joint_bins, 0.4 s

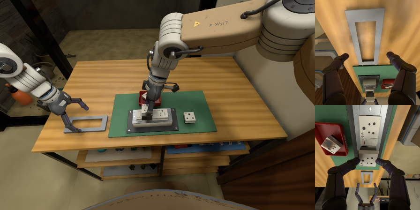R joints 107 -6 -117 74 -50 25 -2, 420 22 948, -1 26 -97, -100 0 1, 37, tips 0 -26 145, 0 28 146. L joints 93 48 -104 90 -67 12 -47, 416 306 893, 0 -26 -96, 100 0 0, 96, tips 0 56 146, 0 -56 147. Torso joints 522. Base. Camera 96 -2 1383, 61 -3 -79, -5 -100 0

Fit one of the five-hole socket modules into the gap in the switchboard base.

122 124 125 124 131 125 126 45 128 128 128 128 128 128 128 128 128 128 128 128 128 194 128 128 128 128 128 128 128 128 128 128
